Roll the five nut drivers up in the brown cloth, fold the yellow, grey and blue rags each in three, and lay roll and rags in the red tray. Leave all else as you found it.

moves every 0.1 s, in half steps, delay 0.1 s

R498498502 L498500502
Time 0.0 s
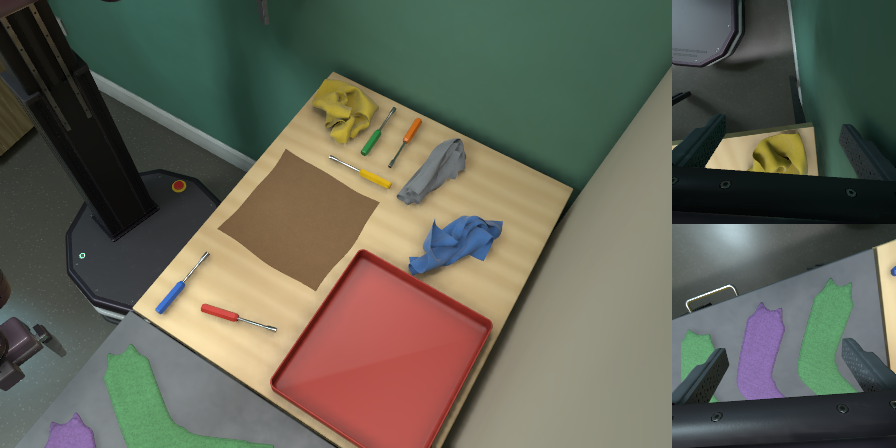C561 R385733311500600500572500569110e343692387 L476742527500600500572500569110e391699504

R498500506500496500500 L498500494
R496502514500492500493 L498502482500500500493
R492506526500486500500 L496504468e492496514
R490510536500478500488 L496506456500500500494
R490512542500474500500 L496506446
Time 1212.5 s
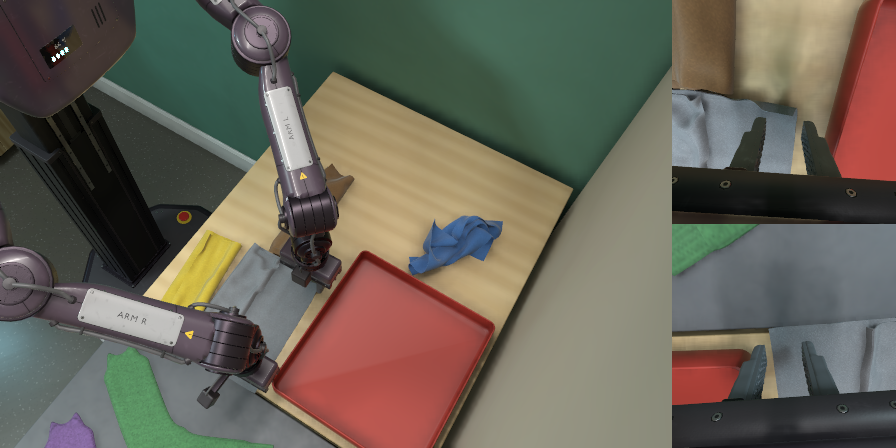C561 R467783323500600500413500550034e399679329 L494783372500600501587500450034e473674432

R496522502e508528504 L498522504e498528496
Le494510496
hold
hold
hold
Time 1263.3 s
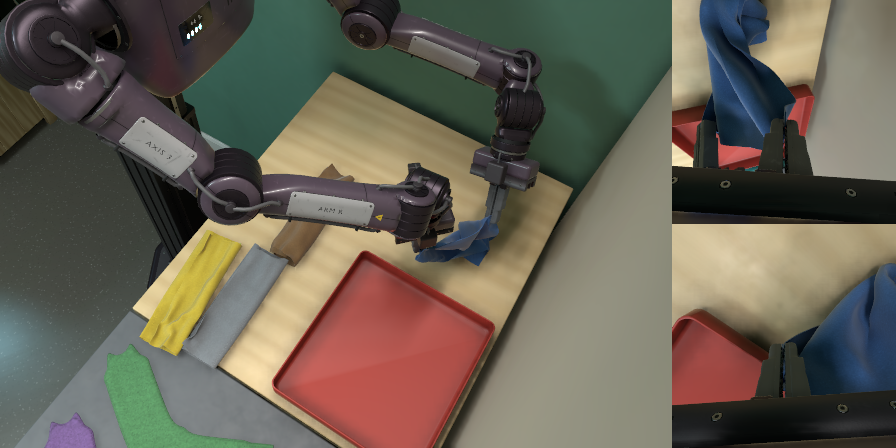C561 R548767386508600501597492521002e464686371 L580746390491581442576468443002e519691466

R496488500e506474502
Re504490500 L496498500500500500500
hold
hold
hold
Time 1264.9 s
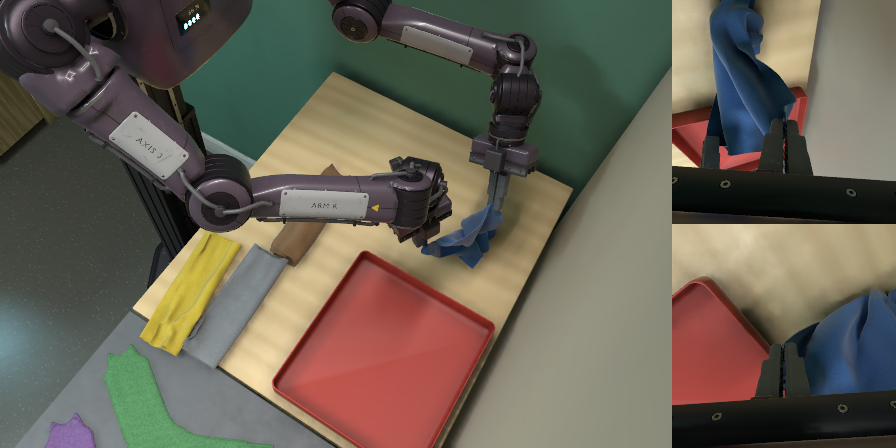C561 R547759385515599498586488550002e461683365 L581741394498582443575464445002e515691470

R494480496494470492500 L498488514502496492500
R494478496494468494500 L498486514502498492500
R496478498494468494500 L498488514502498492500
R496480498494470494500e498488476 L498488514502496492500
R496478498494470492500e498486474 L498488514502496494500
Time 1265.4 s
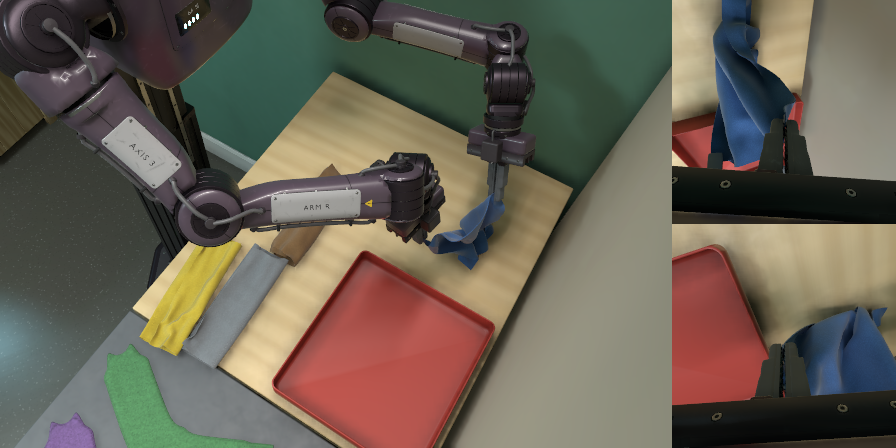C561 R547754385523597497566487574002e458683359 L581738398506583445574459446002e512693473

R496478496492470492500 L498486512502496494500
R496480496492470494500 L496488512502496492500
R496478496490470494500 L496488514502498492500
R496478498486472494500 L496488516502498492500
R496478500484474496500 L498488514502496492500
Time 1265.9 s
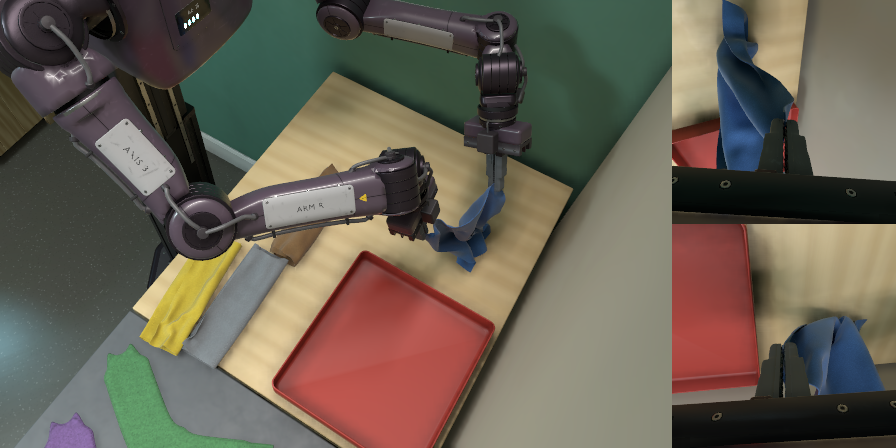C561 R546749384530595497541490590002e456680352 L581735402513584447573456448002e508695476

R496478498482474496500 L498488514502496492500
R496478496482474496500 L496488514502496490500
R496480496482474496500 L496488514502496490500
R498478498482474496500 L496488514502496492500
R498478496482474494500 L496488514500496492500
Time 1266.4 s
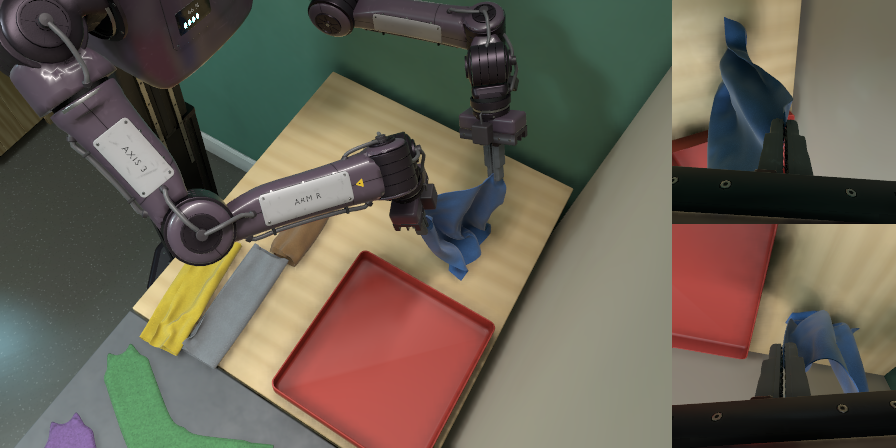C561 R546743384535593490517504598002e456677349 L581733406522583449571451450002e504698481

R496480496480474494500 L496488516500496492500
R498478498480474496500 L494488516502496492500
R498476498482474496500 L496486516502496490500e486506510
R498478498482472496500 L496486516502496490500e484506512
R498478496482472496500 L494486514500496492500
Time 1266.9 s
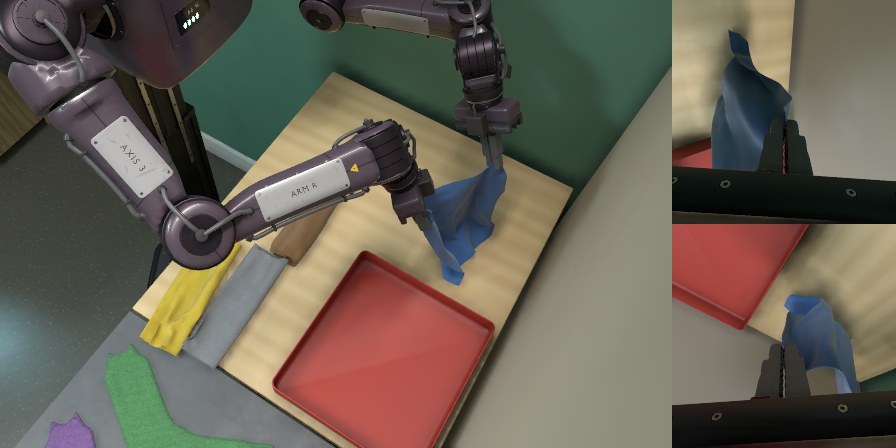C561 R546738383543589483493522597002e457673344 L581730410530582452569446452002e499699485

R498476496482474496500e506472480 L494486516500496492500
R498478498482476496500 L496486518502496490500
R500476500480476498500 L498482518502494490500
R500476498476478500500 L496482518500494490500
R500476498476480502500 L494484520500494490500
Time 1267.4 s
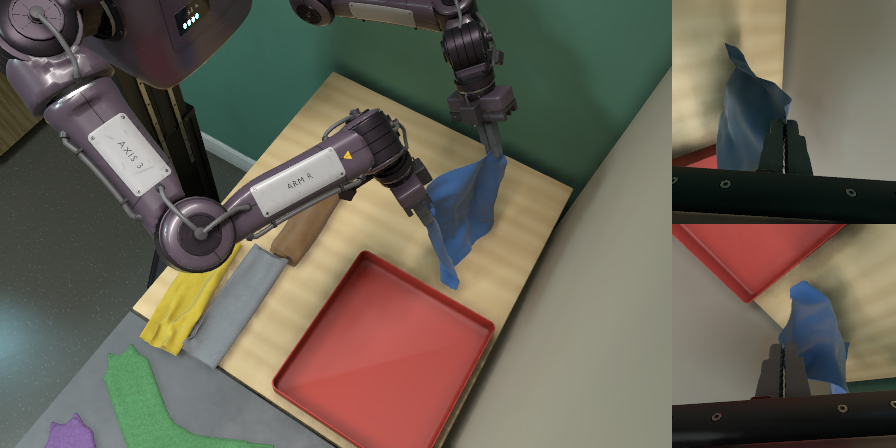C561 R547732382551584479471539587002e458667340 L580726415539580454567441454002e495700491

R500476500476480502500 L494482520500494490500
R500476500474480502500 L496480520500492490500
R500474498474480502500 L496480520500492490500
R500476498474480502500 L494480522502494490500
R502474498474480502500 L494480522502494490500
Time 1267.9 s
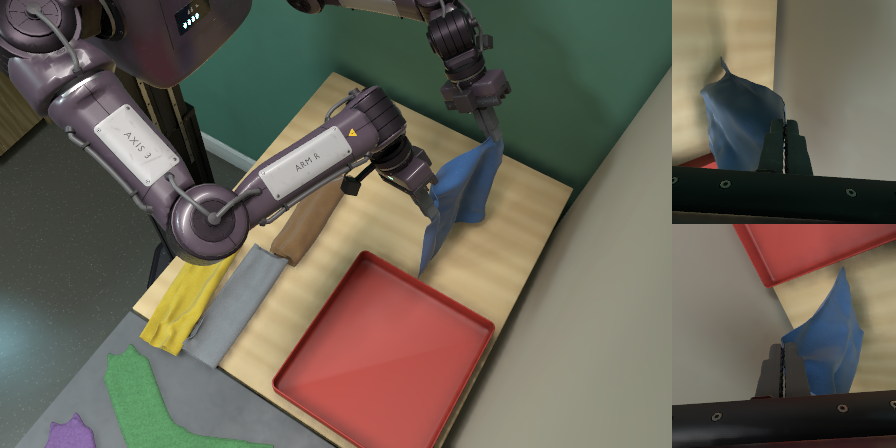C561 R548726382554578470454557568002e463662341 L579722420549576457564435458002e490700499

R500474498476480502500 L494478522500492490500
R500476498478482502500 L494478520500494490500
R500478498478484502500e518476504 L494480518500494492500
R500482498482486502500 L496486514500496494500
R500488498488490502500 L496490510500498494500
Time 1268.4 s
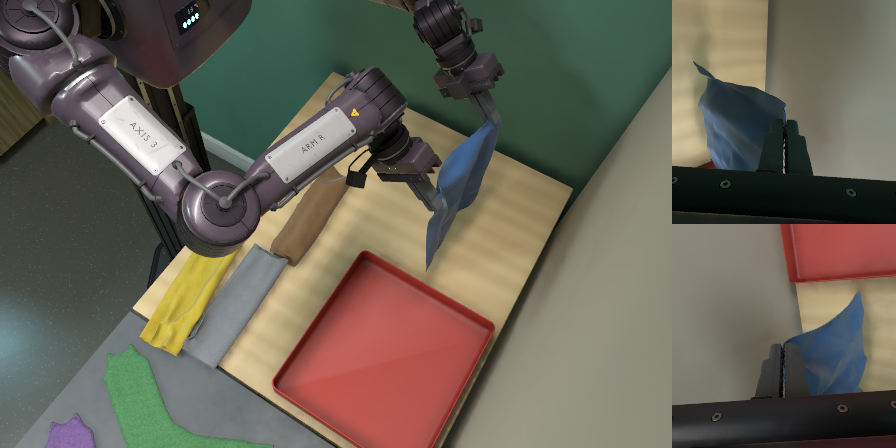C561 R549719382559572463443569544002e467657342 L578716426558572461561431461002e487698507

R498494500 L496492504
hold
hold
hold
hold
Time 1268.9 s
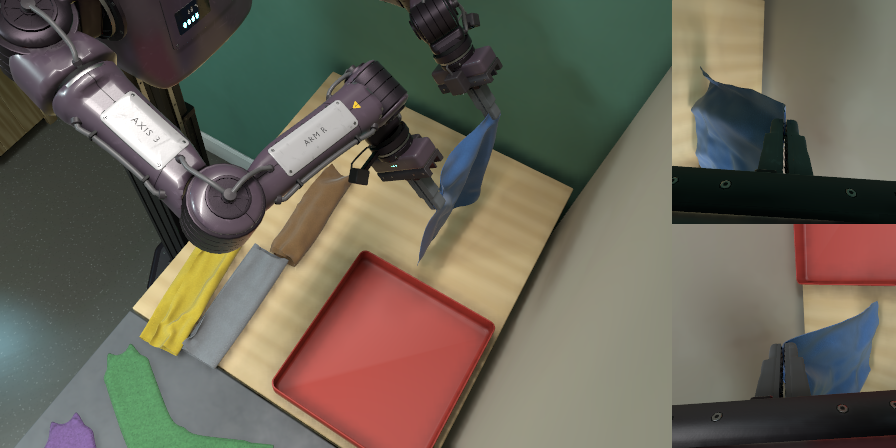C561 R549718381560570462441571538002e468656343 L578715428560571462559429462002e486697510

hold
hold
hold
hold
hold
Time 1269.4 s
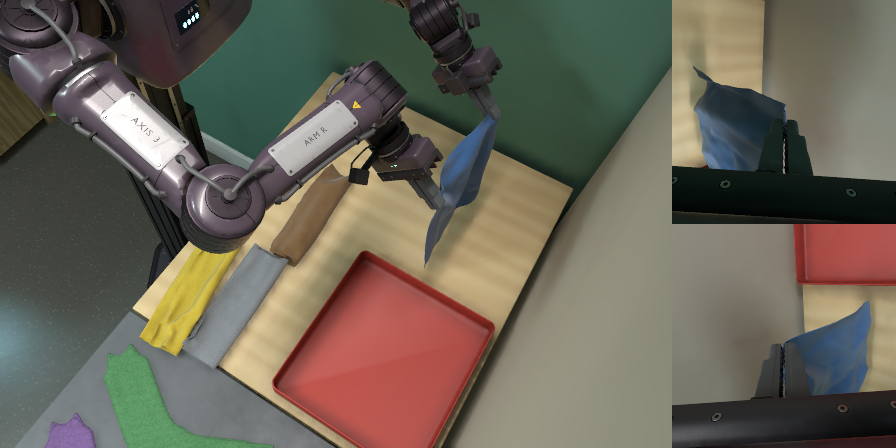C561 R549718382560570462441571538002e468656343 L578715428560571462559429462002e486697510

hold
hold
hold
hold
hold
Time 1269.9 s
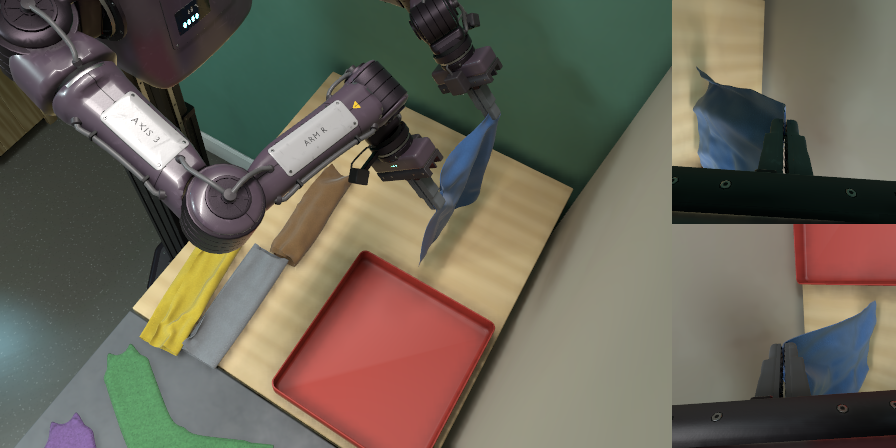C561 R549718382560571462441571538002e468656343 L578715428560571462559429462002e486697510

hold
hold
hold
hold
L498498500e494508482
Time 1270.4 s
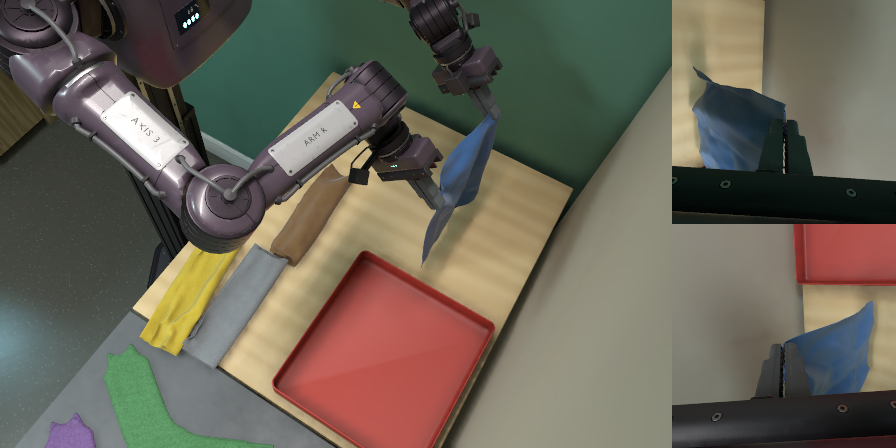C561 R549718381560571462441571538002e468656343 L578715428560571462559429462002e486697510

Le478516466
Le470520456
L496498500500498500500e470518454
Le472516456
hold
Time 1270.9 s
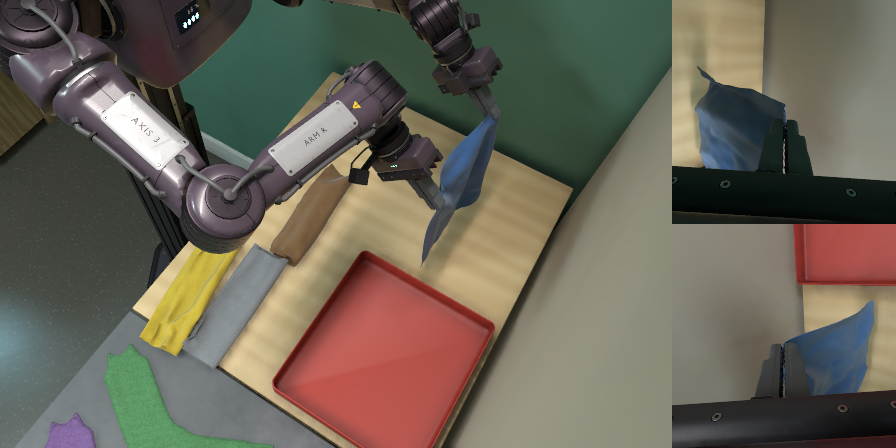C561 R549718381560571462441571538002e468656343 L578715428559571462560429462002e479701502

hold
hold
hold
hold
hold
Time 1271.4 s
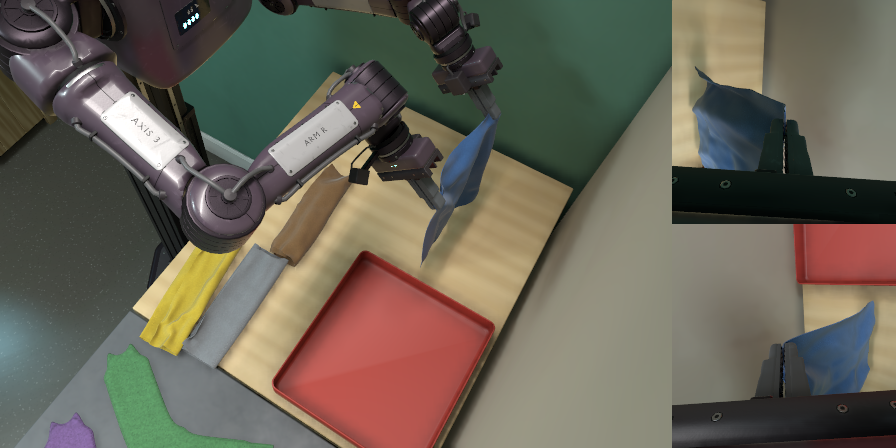C561 R549718382560571462441571538002e468656343 L579715428560571462560429462002e477702499

R494498496 L496498496
R490498490 L494498488500502500500 B500501503
R486498482500502500500 L490498478500504500500 B500503507
R482498474500504500500 L488498470500506500500e510500492 B500505511
R478498468500506500500 L486498462500506498500e514500494 B501507514
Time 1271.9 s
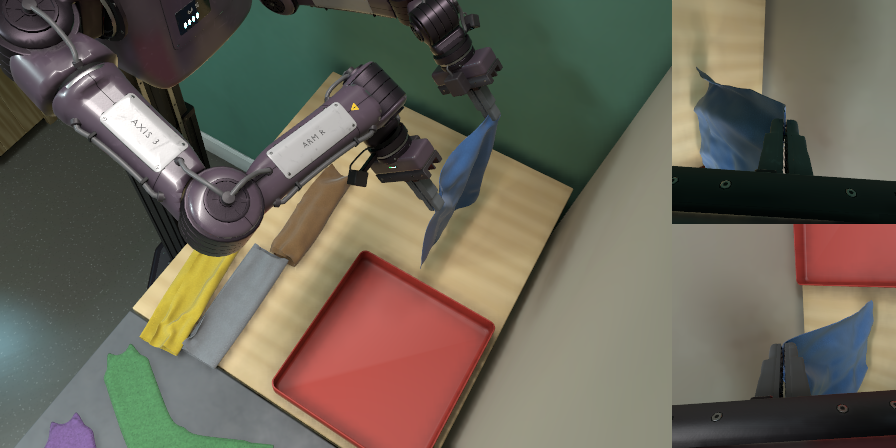C561 R549718381560571463440571538002e468656342 L578715427559571462560430462002e478702500

R472498462500508500500 L484498454500506498500e520500496 B501508517
R470498456498508500500 L482498448500508500500e526498496 B500509519
R466498452498508500500 L480498444498508500500e528498492 B500510520
R464498452500510500500 L478498442498508500500e528498492 B501510521
R466498452500508500500 L478498444500508500500e528498488 B501509521
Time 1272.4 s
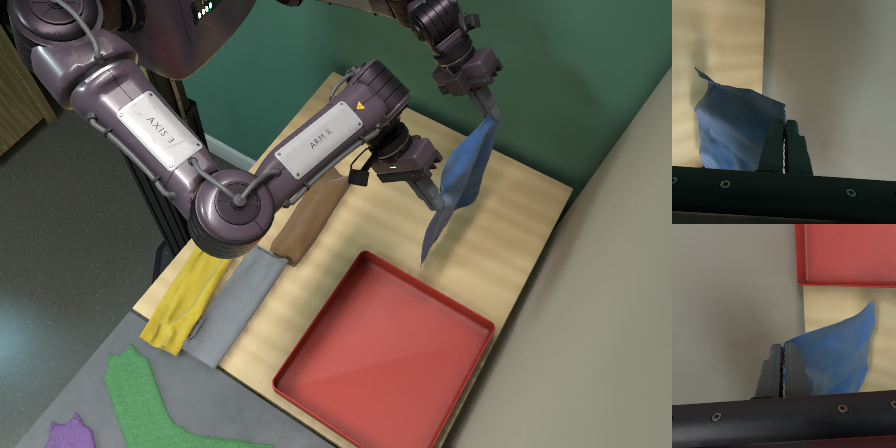C561 R549718381560570462440571538002e471656341 L578715427560571462560429462002e482701506

R470498454500508500500 L482496446500508500500 B500509520
R472498456500508500500 L482498450500508500500 B500508518
R474498464500506500500 L484498458500506498500 B501507515
R478498474500504500500 L486498468500504498500 B501506512
R486500482500504500500 L490498476500504500500 B500504508
